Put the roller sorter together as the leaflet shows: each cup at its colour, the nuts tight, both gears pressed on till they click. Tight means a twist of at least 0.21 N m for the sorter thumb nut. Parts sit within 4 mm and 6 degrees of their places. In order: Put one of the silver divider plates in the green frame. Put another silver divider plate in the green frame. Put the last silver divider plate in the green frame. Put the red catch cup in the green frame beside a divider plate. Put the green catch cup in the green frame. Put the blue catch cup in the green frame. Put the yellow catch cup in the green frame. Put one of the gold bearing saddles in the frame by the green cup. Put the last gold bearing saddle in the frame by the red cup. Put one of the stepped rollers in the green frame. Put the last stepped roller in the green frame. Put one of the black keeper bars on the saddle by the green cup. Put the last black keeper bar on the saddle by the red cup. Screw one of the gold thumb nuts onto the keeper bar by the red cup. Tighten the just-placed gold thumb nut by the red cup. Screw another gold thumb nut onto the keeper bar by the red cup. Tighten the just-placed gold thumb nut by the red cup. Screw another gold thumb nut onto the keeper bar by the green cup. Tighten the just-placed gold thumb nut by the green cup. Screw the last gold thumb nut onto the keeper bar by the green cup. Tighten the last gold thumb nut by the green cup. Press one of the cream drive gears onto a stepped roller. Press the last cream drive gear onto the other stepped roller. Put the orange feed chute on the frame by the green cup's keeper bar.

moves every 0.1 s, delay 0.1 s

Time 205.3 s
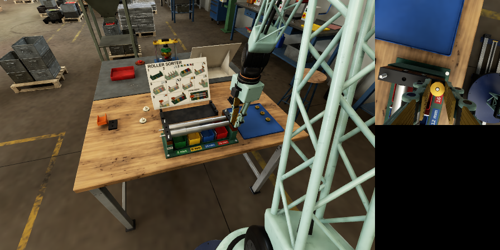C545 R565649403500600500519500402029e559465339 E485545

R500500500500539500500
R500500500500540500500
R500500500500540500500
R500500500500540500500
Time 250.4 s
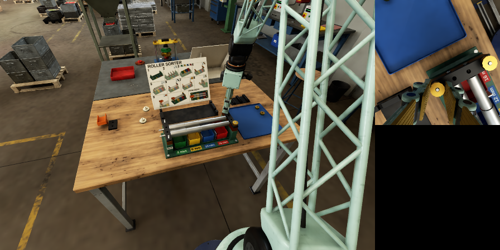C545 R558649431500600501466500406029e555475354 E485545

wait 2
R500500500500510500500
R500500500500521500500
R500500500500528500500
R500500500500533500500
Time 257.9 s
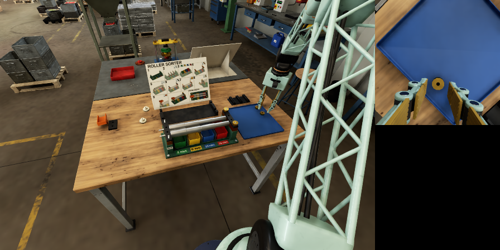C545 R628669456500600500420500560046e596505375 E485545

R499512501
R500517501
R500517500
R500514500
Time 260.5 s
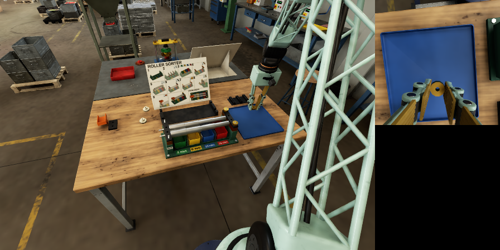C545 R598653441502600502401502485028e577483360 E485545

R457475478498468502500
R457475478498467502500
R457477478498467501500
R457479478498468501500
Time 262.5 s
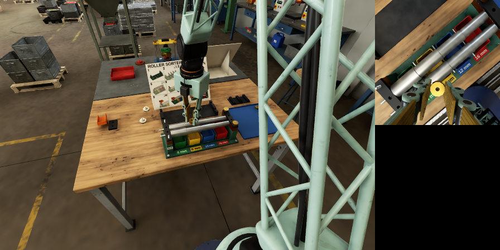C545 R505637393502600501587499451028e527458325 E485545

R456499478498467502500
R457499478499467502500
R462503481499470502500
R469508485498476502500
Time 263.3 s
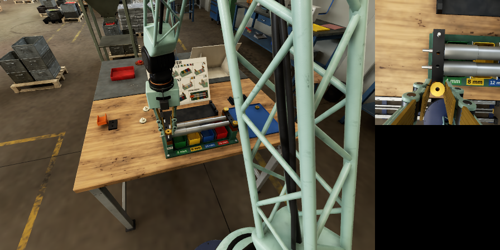C545 R479642380501600499599499517028e512460321 E485545

hold
hold
hold
R500502500
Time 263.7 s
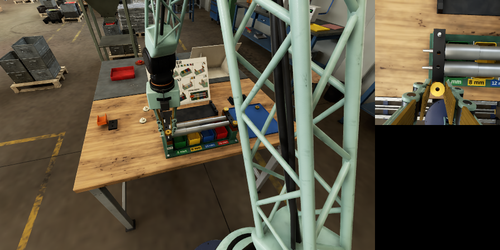C545 R479643380500600500599500516028e512460322 E485545

R500504500
R500505500
R500505500
R500506500
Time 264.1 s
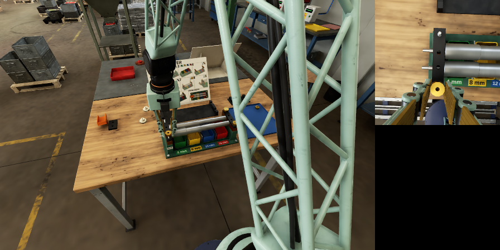C545 R479645380500600499599500516028e511461324 E485545

R500506500
R500506500
R500505500
R500505500
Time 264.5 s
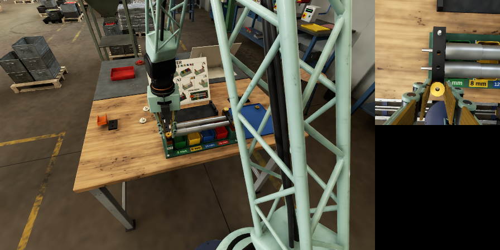C545 R479647380500600500599500516028e510462325 E485545

R500505500
hold
R500500500
hold
hold
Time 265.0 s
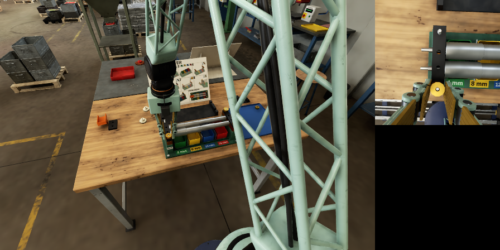C545 R479648380500600500599500516028e509463326 E485545

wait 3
R500500501500510500500
R500500501500521500500
R500500500500530500500
R500500500500536500500
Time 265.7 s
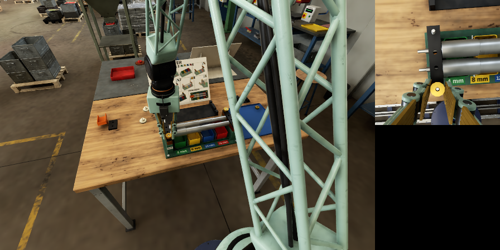C545 R479648380500600499600500495028e509463326 E485545

R500500500500538500500
R500500500500538500500
R500500500500539500500
R500500500500539500500
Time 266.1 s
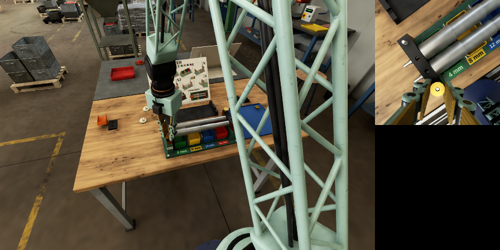C545 R479648380500600500580500440028e509463326 E485545

R500500500500538500500
R500500500500538500500
R500500500500539500500
R500500500500539500500
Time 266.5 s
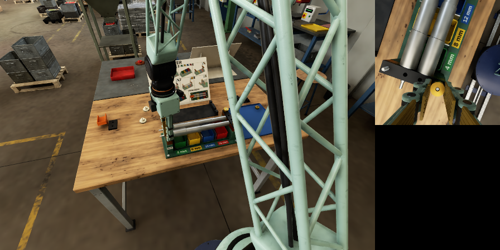C545 R479648380500600500539500408028e510463326 E485545

R500500500500539500500
R500500500500538500500
R500500500500538500500
R500500500500539500500
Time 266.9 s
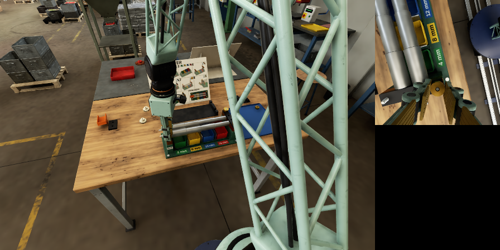C545 R479648380500600500473500404028e509463326 E485545

R500500500500539500500
R500500500500539500500
R500500500500539500500
R500500500499538500500
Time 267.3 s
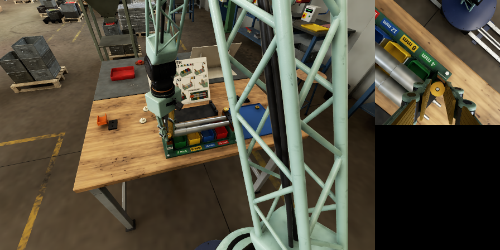C545 R479648380500600501423500436028e509463326 E485545

R500500500500538500500
R500500500500539500500
R500500500500539500500
R500500500499539500500
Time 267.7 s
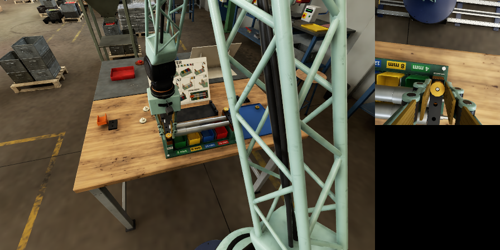C545 R479648380500600500400500491028e509463326 E485545

R500500500500539500500
R500500500500539500500
R500500500500538500500
R500500500500538500500
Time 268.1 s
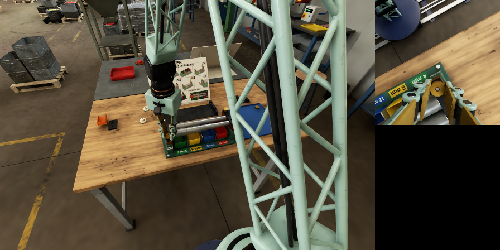C545 R480648380500600500413500549028e509463326 E485545

R500500500500539500500
R500500500500539500500
R500500500500539500500
R500500500500538500500
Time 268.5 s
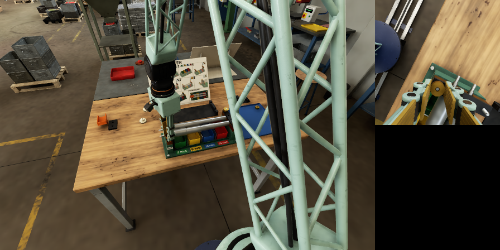C545 R479648380500600500450500587028e509463326 E485545

R500500500500538500500
R500500500500539500500
R499500500500539500500
R500500500500539500500
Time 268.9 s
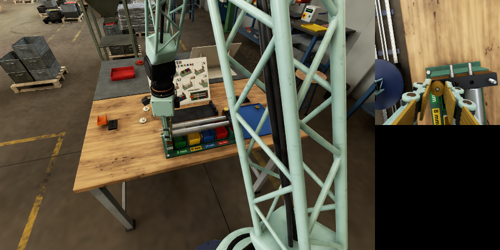C545 R480649380500600500515500599028e509463326 E485545

R500500500500538500500
R500500500500538500511
R500500500500530500500
R500499500500517500500
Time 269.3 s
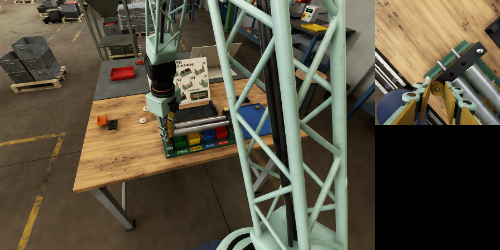C545 R479649380500600499567500574036e509463327 E485545

R500499500500498500500
R499500500500482500500
R500501500500470500500
R500500500500463500500
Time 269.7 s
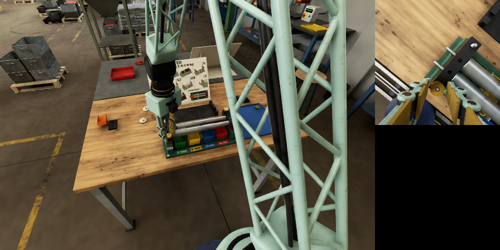C545 R479648380500600499559500580039e509463326 E485545

R500500500500460500500
R500500500500460500500
R500500500500461500500
R500500500500461500500
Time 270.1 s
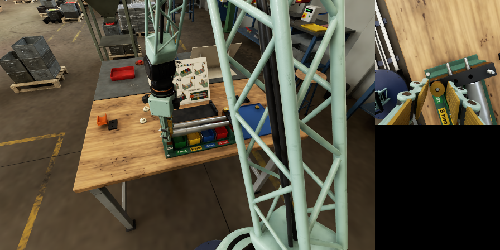C545 R479649380501600500502500600039e509463326 E485545

R500500500500460500500
R500500500500460500500
R500500500500461500500
R500500500500461500500
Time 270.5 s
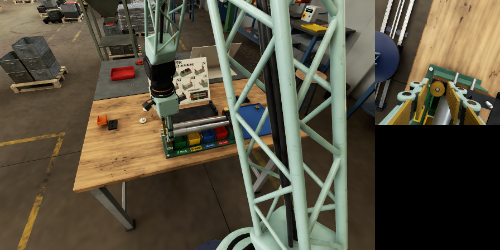C545 R479649380501600500450500587039e509463326 E485545

R500500500500460500500
R500500500500460500500
R500500500500461500500
R500500500500461500500
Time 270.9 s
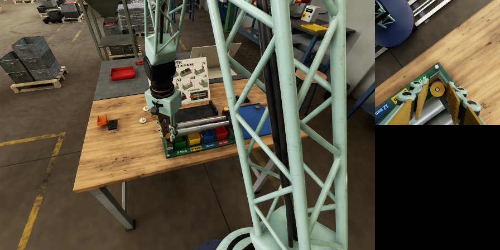C545 R479649380501600500406500535039e509463326 E485545

R500500500499460500500
R500500500499460500500
R500500501500461500500
R500500500500461500500
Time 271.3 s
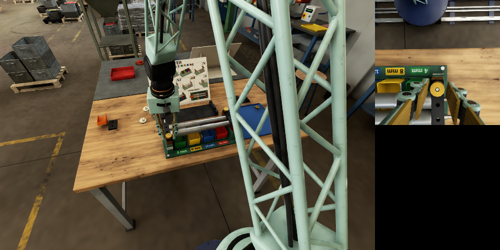C545 R479649380500600500403500474039e509463326 E485545

R500500500500460500500
R500500500500460500500
R500500500500461500500
R500500500500461500500
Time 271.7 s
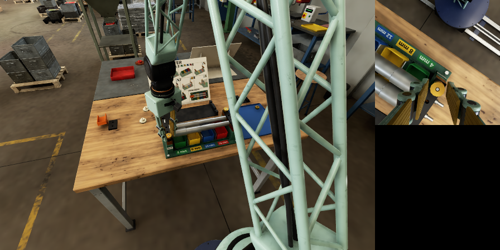C545 R479649380500600500436500423039e509463326 E485545

R500500500500461500500
R500500500500460500500
R500500500500460500500
R500500500500461500500
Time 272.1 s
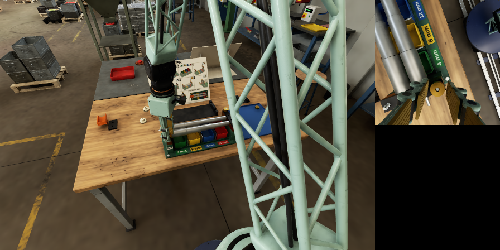C545 R479649380500600500485500401039e509463326 E485545

R500500500500461500500
R500500500500460500500
R500500500500460500500
R500500500500460500500
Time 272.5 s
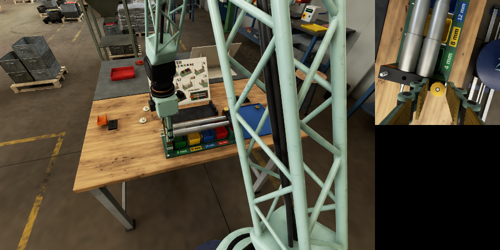C545 R479649380500600500552500414039e509463326 E485545

R500500500500460500500
R500500500500461500500
R500500500499461500500
R500500500499461500500
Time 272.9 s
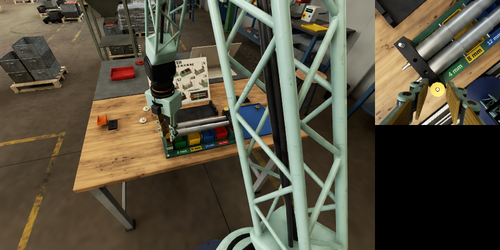C545 R479649380500600500588500453039e509463326 E485545

R500500500500460501500
R500499500500462501481
R500500500500471500500
R500500500500481500500
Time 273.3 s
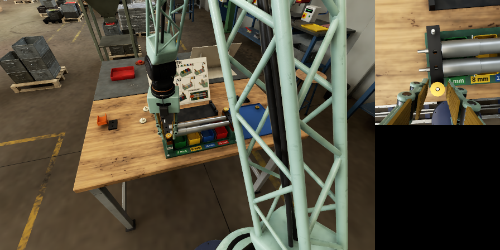C545 R479648380500600500599500512039e509463326 E485545

R500500500500491500500
hold
hold
hold
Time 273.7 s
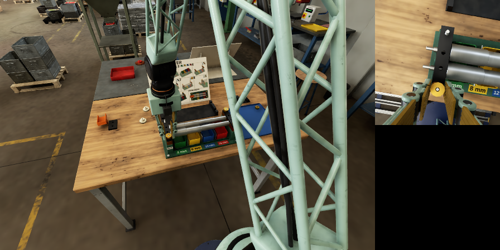C545 R479649380500600499596500529029e509463326 E485545

hold
R500500500500510500500
R500500500500521500500
R500500500500530500500
R500500500500537500500
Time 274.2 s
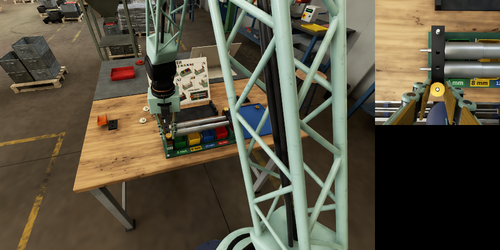C545 R479649380500600500600500501029e509463326 E485545

R500500500500540500500
R500500500500539500500
R500500500500539500500
R500500500500540500500
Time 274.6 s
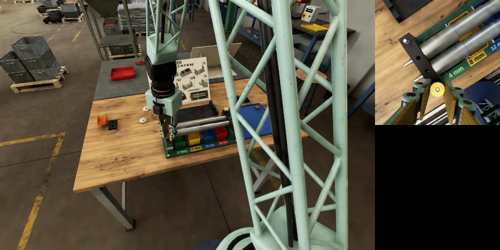C545 R479649380500600500586500449029e509463326 E485545

R500500500500540500500
R500500500500539500500
R500500500500540500500
R500500500500540500500
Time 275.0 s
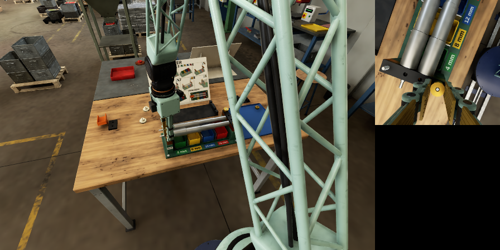C545 R479649380500600500533500406029e509463326 E485545

R500500500500539500500
R500500500500540500500
R500500500500540500500
R500500500500540500500
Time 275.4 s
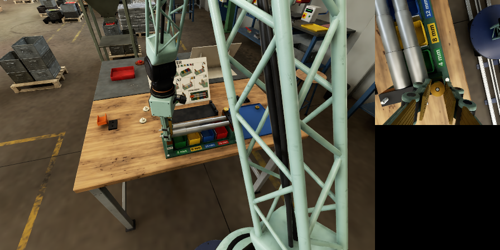C545 R479649380500600500473500404029e509463326 E485545

R500500500500540500500
R500500500500540500500
R500500500500539500500
R500500500500539500500
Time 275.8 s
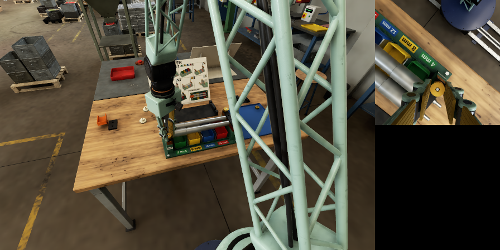C545 R479649380500600500422500437029e509463326 E485545

R500500500500540500500
R500500500500540500500
R500500500500540500500
R500500500500540500500
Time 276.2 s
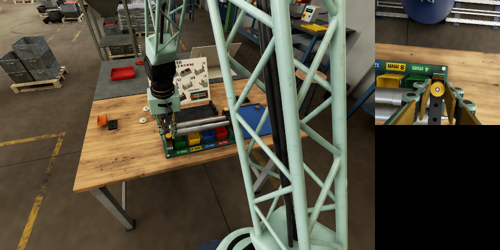C545 R479649380500600500400500494029e509463326 E485545

R500500500500540500500
R500500500500539500500
R500500500500539500500
R500500500500540500500
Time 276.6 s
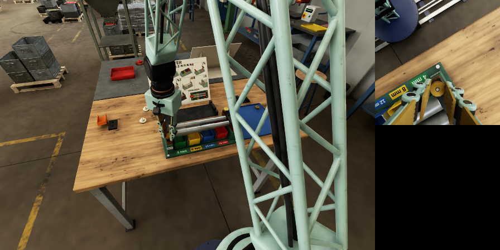C545 R479649380500600500411500546029e509463326 E485545

R500500500500540500500
R500500500500540500500
R500500500500540500500
R500500500500540500500
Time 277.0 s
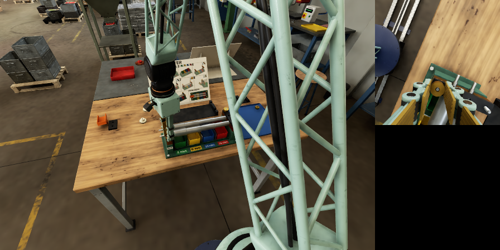C545 R479649380500600500455500589029e509463326 E485545

R500500500500539500500
R500500500500539500500
R500500500500540500500
R500500500500540500500
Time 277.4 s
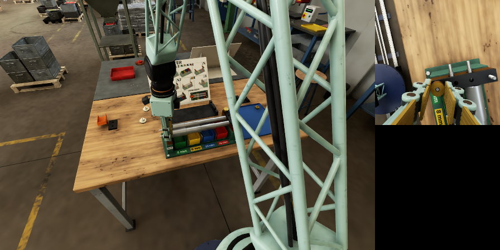C545 R479649380500600500523500597029e509463327 E485545

R500500500500539500500
R500500500500538500510
R500500500500529500500
R500500500500517500500
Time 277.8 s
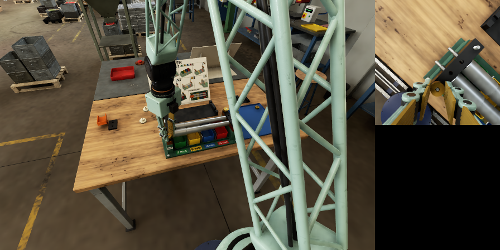C545 R479649380500600500570500571031e509463327 E485545

R500500500500499500500
R500499500500482500500
R500500500500470500500
R500500500500463500500
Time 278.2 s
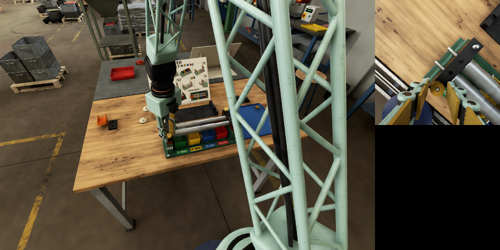C545 R479649380500600500554500584039e509463327 E485545

R500500500500460500500
R500500500500460500500
R500500500500460500500
R500500500500460500500
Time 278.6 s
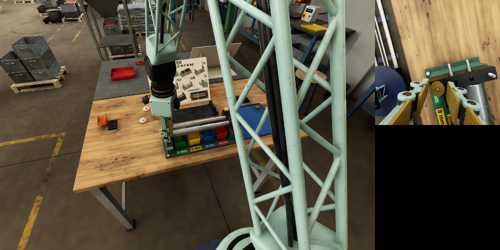C545 R479649380500600500495500600039e509463326 E485545

R500500500500461500500
R500500500500461500500
R500500500500461500500
R500500500500460500500
